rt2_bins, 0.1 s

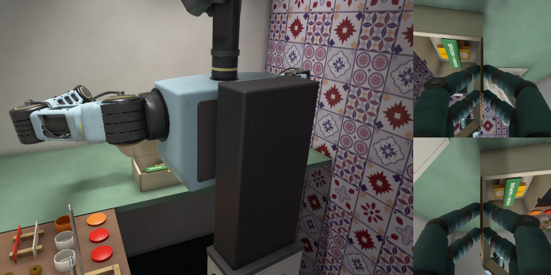R 529 -155 175, 13 63 -77, -98 22 1, 0, tips 19 -7 130, 19 6 130, -19 6 131, -19 -7 130. L 560 123 177, 0 -64 -77, 100 1 -1, 0, tips 19 6 130, 19 -7 131, -19 -7 130, -19 6 130. Base. Camera -526 389 607, 80 -47 -37, -50 -86 1

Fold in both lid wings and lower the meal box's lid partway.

0 124 130 128 128 128 97 255 128 128 128 128 128 128 128 128 128 128 128 128 124 127 128 128 128 160 255 128 128 128 128 128 128 128 128 128 128 128 128 128 128 128
